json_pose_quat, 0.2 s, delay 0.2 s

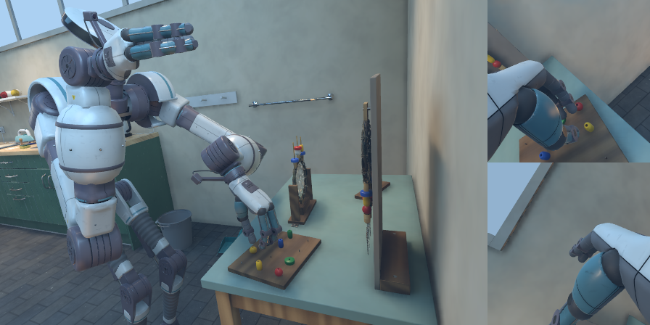R 739 -226 596, 73 68 3, 68 -72 -9, 119, tips 21 -14 152, 30 130 154, 6 130 155. L 739 -79 99, 0 0 -100, -100 9 0, 21, tips 21 -37 153, 33 -79 154, 9 -79 155. Base. Camera 1161 -660 501, -58 77 -25, 81 57 -13
{"right": {"position": [0.739, -0.226, 0.596], "rotation": [0.293, -0.658, -0.228, -0.655], "gripper": 0.119, "thumb": [0.021, -0.014, 0.152], "index": [0.030, 0.130, 0.154], "middle": [0.006, 0.130, 0.155]}, "left": {"position": [0.739, -0.079, 0.099], "rotation": [0.002, -0.673, 0.739, -0.001], "gripper": 0.021, "thumb": [0.021, -0.037, 0.153], "index": [0.033, -0.079, 0.154], "middle": [0.009, -0.079, 0.155]}, "base": [0.000, 0.000, 0.000]}

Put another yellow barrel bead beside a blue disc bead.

{"left": {"position": [0.739, -0.091, 0.064], "gripper": 0.022, "thumb": [0.022, -0.037, 0.153]}}
